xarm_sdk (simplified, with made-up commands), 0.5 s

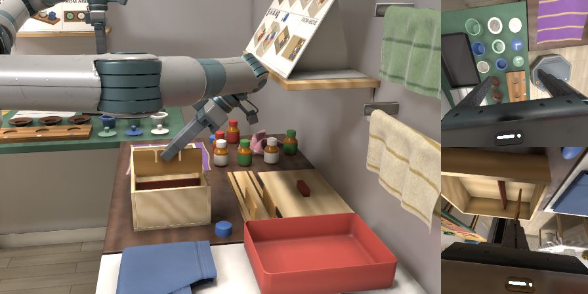R 538 -167 158, -71 7 -70, -9 -100 -1, 3. L 371 482 272, 0 0 -100, 0 -100 0, 128. Base. Camera 476 -1122 532, 18 92 -35, 98 -19 0
right.set_servo_cartesian([538.4, -167.5, 158.0, -179.3, 45.3, -4.6])
right.set_gripper_position(18)
left.set_servo_cartesian([371.2, 481.7, 271.8, 180.0, 0.1, 0.1])
left.set_gripper_position(850)
base.move(0.0, 0.0, 0.0)

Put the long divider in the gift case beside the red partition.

right.set_servo_cartesian([538.5, -169.9, 152.5, -179.8, 45.0, 0.0])
right.set_gripper_position(0)
left.set_servo_cartesian([371.0, 481.5, 272.0, 180.0, 0.1, 0.1])
